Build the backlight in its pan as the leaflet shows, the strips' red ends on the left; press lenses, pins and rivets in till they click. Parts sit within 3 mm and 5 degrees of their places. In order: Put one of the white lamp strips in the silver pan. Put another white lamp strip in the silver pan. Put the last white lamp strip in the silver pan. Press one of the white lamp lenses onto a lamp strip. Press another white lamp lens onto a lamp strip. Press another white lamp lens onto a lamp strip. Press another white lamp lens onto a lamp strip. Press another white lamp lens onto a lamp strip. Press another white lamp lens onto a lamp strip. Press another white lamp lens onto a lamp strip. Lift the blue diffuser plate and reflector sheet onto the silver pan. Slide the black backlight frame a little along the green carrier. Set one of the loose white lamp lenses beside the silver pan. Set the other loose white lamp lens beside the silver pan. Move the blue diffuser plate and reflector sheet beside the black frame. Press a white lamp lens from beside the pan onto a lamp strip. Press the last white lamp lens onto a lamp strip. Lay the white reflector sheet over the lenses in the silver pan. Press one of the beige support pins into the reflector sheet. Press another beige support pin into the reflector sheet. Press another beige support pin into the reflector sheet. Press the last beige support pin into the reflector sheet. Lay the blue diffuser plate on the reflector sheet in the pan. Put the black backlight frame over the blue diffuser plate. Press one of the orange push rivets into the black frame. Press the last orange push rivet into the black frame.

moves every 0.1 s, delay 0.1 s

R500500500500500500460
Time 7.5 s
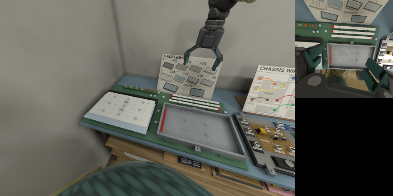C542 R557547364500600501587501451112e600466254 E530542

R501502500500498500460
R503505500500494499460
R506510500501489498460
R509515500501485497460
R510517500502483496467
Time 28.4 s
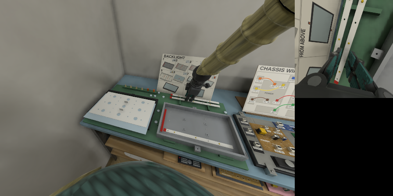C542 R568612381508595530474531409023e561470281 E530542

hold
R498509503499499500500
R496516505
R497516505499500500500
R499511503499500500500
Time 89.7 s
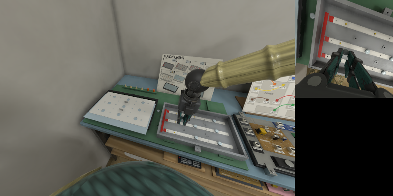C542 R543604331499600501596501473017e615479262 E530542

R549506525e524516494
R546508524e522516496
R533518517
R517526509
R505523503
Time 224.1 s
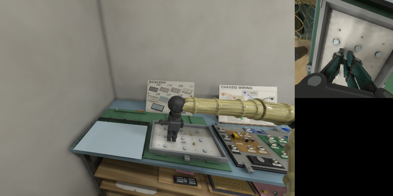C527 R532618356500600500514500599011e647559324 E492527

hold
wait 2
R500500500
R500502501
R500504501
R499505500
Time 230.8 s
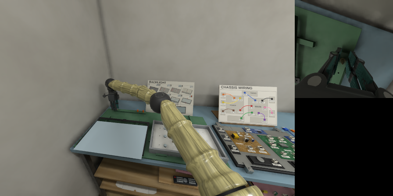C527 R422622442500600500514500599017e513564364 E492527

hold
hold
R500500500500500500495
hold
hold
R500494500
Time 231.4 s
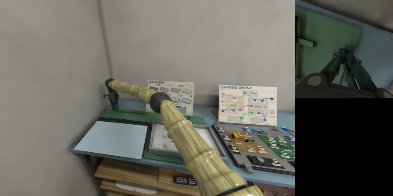C527 R422622443500600500514500599011e512564364 E492527

R500487500
R501475499e499491499
R504469496e505488500
R520476488
R536486478
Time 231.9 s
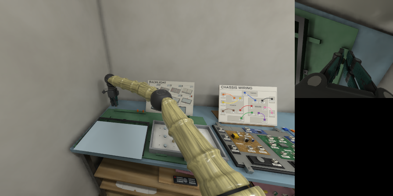C527 R423611441500600501514500599011e514560364 E492527

R546494473e570487510
R547499471e569492506
R546501471e564494502
R547501471e560495499
R548500471e558497496
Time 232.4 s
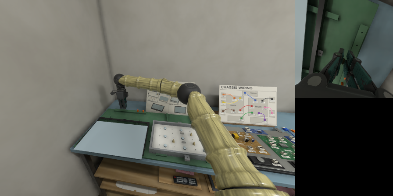C527 R447609427500600502514498599011e549552367 E492527

R547500471e556496493
R547501470e554497491
R546501471e552499489
R546501471e551500487
R547500471e550501485
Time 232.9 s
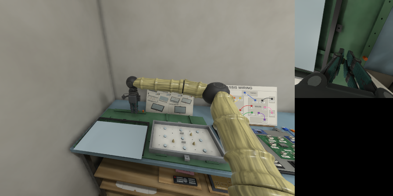C527 R473609411499600502514498599011e580550363 E492527

R547500471e550500482
R546501471e548501480
R546501471e548502478
R547501470e547503476
R546500471e546504474
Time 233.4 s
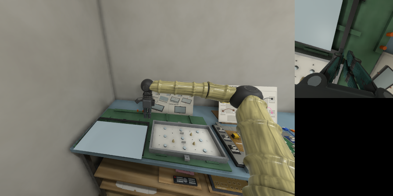C527 R498609395499600502514498599011e608551353 E492527

R546500471e545505472
R546500471e546506469
R546501471e544507467
R546502471e543509465
R543504472e538510466
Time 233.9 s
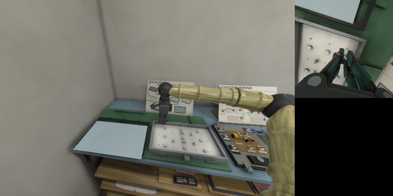C527 R524609380499600502514498599011e633554337 E492527

R529514481
R515525491499500500500
R505523497
R501512499
R499504499
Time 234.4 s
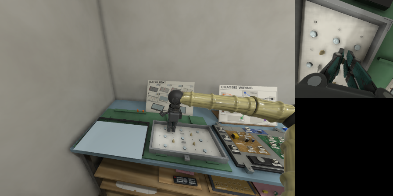C527 R535618373499600501514499599011e646559326 E492527

hold
hold
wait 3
R499500499
hold
hold
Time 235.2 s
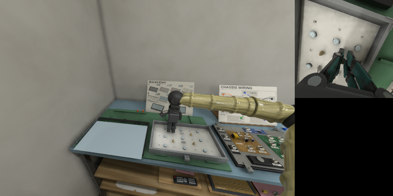C527 R535618373499600501514499599011e646559326 E492527

hold
R500500500
R500501501
R500502501
R500504500
R500505500
R500505500
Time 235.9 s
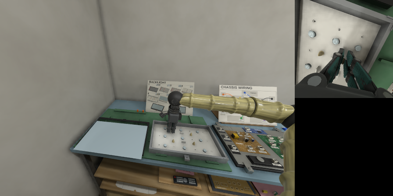C527 R535619373499600501514499599011e646560326 E492527

R500506500
R500507500
R500508500e500506501
R500509500e500507501
R500509500
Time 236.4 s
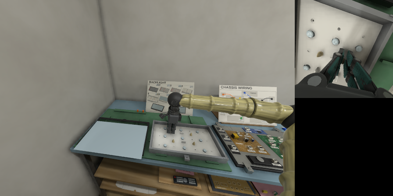C527 R535621373500600501514499599011e646561327 E492527

R499508500500500500500
R499509500
R500500501
R500499500
hold
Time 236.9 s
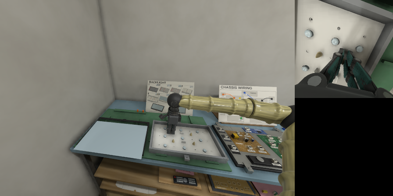C527 R535622373501600501514499599011e646561327 E492527

hold
hold
hold
R499499500500500500511
hold
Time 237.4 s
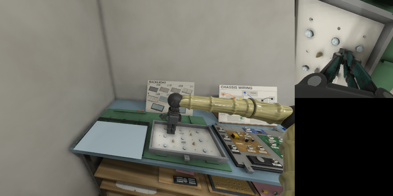C527 R535622373500600501514499599011e646561326 E492527

hold
hold
R500499499
R499492499
R498483500
R490476503500502500500
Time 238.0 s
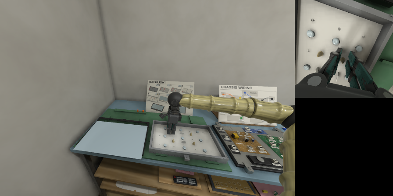C527 R535619373500600501514499599022e646560326 E492527

R480475506500504500500e484487514
R467481509500505500500e473488524
R457490512500507499500e464488531
R453494513499508499500e460487532
R452495513500508500500e459489530
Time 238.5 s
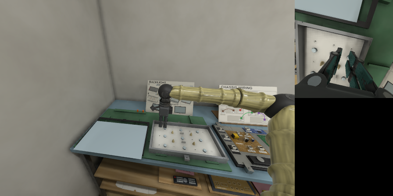C527 R519610378500600500524499597022e634553336 E492527

R453494513501508501500e459490527
R453494513500508501500e458490525
R453494513500508500500e457490523
R453495513501507500500e457492521
R454495513501507500500e457493519
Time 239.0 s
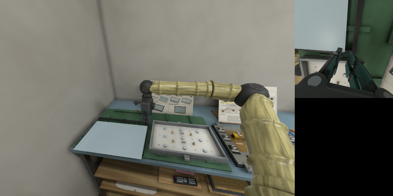C527 R493607385501600500538500592022e610547351 E492527

R457495512500507501500e460494516
R466496509500506501500e469495511
R478497506501504500500e479497507
R490498503
R497499501
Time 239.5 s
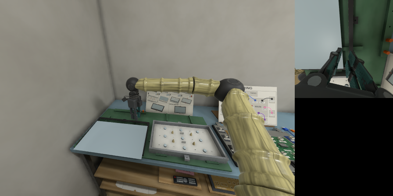C527 R475604390501600500547500588022e591544359 E492527

R500500500500500501500
hold
hold
hold
B497500500
B490500500
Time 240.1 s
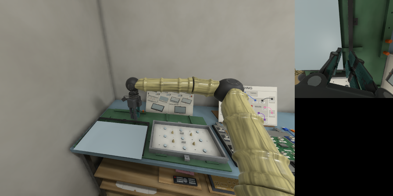C527 R474604390500600500547500588022e590544359 E492527

B480500499
B469500499
B459500500
B451500500
B444500499
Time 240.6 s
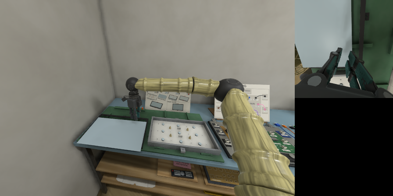C527 R474605390500600500547500588022e590544358 E492527

R500499499 B438500499
B436500499
B434500499
B434500499
B437500499
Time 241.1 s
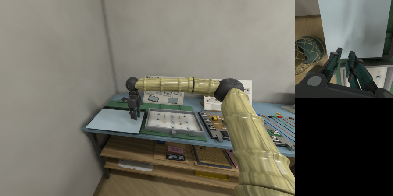C527 R474604390500600500547500588022e590544359 E492527

B442500499
B448500499
B456500499
B466500499
B476500499
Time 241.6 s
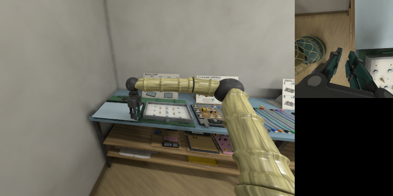C527 R474604390500600500547500588022e590544359 E492527

B487500500
hold
hold
hold
hold
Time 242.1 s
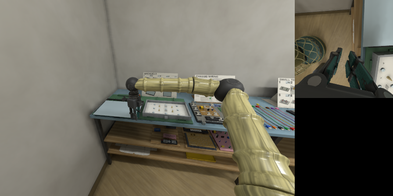C527 R474605390500600500547500588022e590544358 E492527

hold
hold
hold
hold
R497500501503499499500
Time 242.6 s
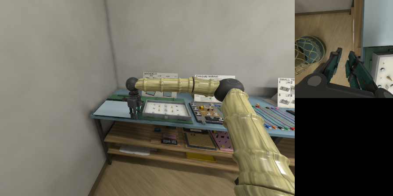C527 R474604390500600500547500588022e590544359 E492527

R494501504507498497500
R490502506512497495500
R488503507516496494500e481486501
R487503508517495493500e479486501
R487503508517495493500e476485501
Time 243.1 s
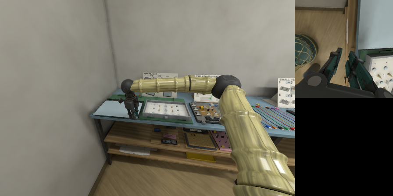C527 R471605393506598517543482589022e584540359 E492527

R486502509518495493500e476484500
R486502509518496493500e474486500
R486502508518496493500e474487500
R486503508518495493500e473488500
R486503508518495493500e472489500
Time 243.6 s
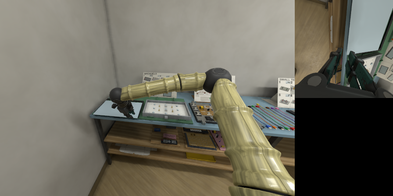C527 R463607397516586548531450580022e571532359 E492527

R485504507518496493500e469491500
R485505507518497494500e467493500
R484507507519497494500e465495500
R484508506519498494500e461497500
R484509505519499494500e458500499
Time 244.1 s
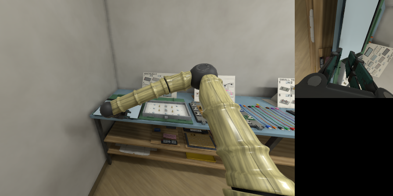C527 R455609402521563575518422560022e554528359 E492527

R483509505519500494500e457503499
R483510505519500494500e455506499
R483510505519500495500e451502495
R483511504519499495500e441493486
R483510504519500494500e433488478
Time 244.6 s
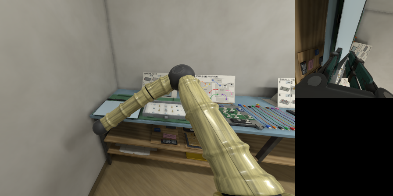C527 R446615404526531592509405529022e530529358 E492527

R484509504517500495500e438497480
R487508503514500496500e457507488
R492506503510500497500
R496503501
hold
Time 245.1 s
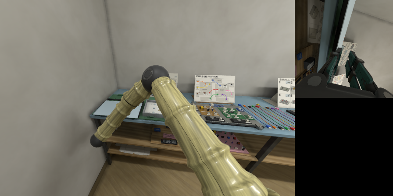C527 R439619406527501596500400501022e503529350 E492527

R500500499500500500500
hold
hold
hold
hold
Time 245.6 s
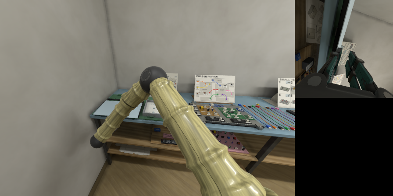C527 R438620406527500596500400500022e502529350 E492527

R501500500
hold
hold
hold
R498508501
R497515503
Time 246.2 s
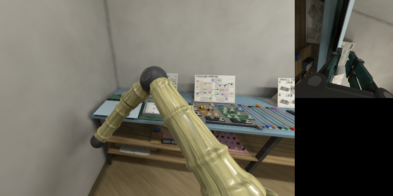C527 R438620406527500596500400500022e502529350 E492527

R498515507
R500509512e500510505
R502503513e504506505
R504498513
R504496512
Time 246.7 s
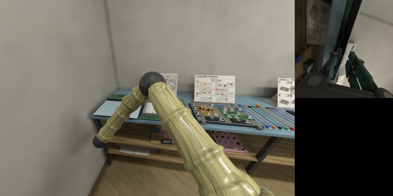C527 R438626412527500596500400500022e501535352 E492527

R503496510
R502498506
hold
hold
R500500499500500500478
hold
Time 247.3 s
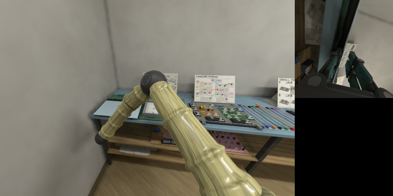C527 R439624415527500596500400500022e502534352 E492527

hold
hold
hold
hold
R500492500
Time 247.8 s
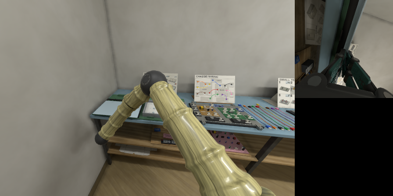C527 R439625415527500596500400500002e502534352 E492527

R501484500
R506476499e512483497
R514474499e518480497
R532482497501501501500e522479497
R547493495e516474492
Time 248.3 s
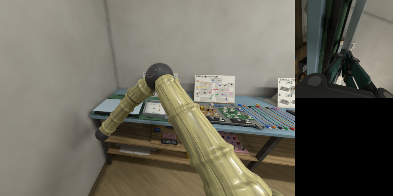C527 R444615415527501596500400501002e508526351 E492527

R554499495502502500500e517476493
R555499495e513476491
R555500495501502500500e511476488
R555499494500502500500e518481493
R555499494e528488499
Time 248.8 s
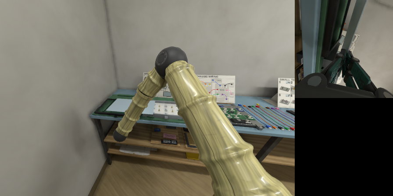C527 R473614412528500596500400500002e517512346 E492527

R555500495501502501500e531490501
R555500495e517487494
R554499494501502500500e507483489
R554498494501503500500e514487493
R554499495e525492498
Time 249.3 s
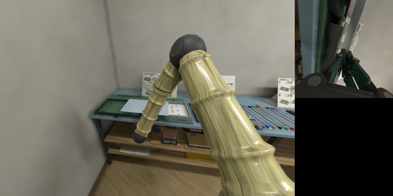C527 R503614409530500596500400500002e529504343 E492527

R555500495501502500500e530494499
R554500494e530495499
R553500494501502500500e530496499
R550501495e529497499
R540501495e523499500
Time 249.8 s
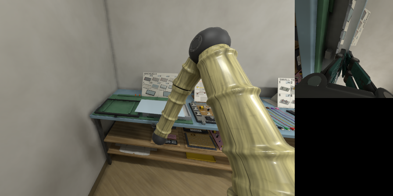C527 R533615407532500595500400501002e545499342 E492527

R528500496
R513500498
hold
hold
hold
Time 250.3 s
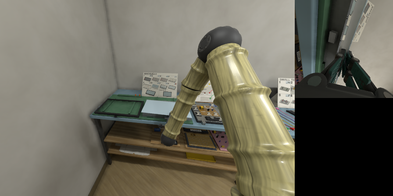C527 R543616406532500595500400501002e553499341 E492527

R499505501e492506504
R498510502502500501500e483510507
R498512502e480510508
R499509500e481507506
R500504499
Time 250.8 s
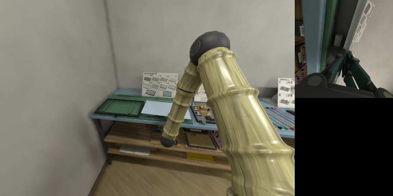C527 R543620406532500595500400499002e547501343 E492527

R499501499501500500500
R500500500
hold
R500499500499500500516
hold
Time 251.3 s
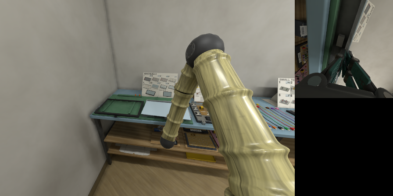C527 R543621406532499595500400499002e544503345 E492527

hold
hold
R499501498
R497500491
R494500482e479498496
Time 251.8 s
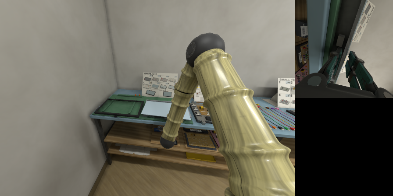C527 R543621405532500595500400500022e544502344 E492527

R491499475e465497493
R489497473500500501500e460494490
R492488479498503505500e473479479
R497478488495507509500e501464469
R500471495492510511500e526456462
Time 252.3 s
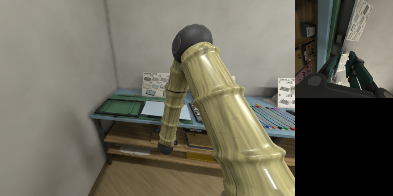C527 R539618394534504594505400502022e530498338 E492527

R501471499491510512500e538457461
R502478507491510513500
R503487513492510514500
R504494518492509513500
R504497520492509513500
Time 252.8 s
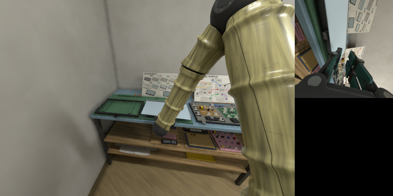C527 R540606397548528583530406514022e547479322 E492527

R504498520492510514500
R504498520492510514500
R504498520492509513500
R504498520492509513500e530504501
R503498520492510513500e530507503
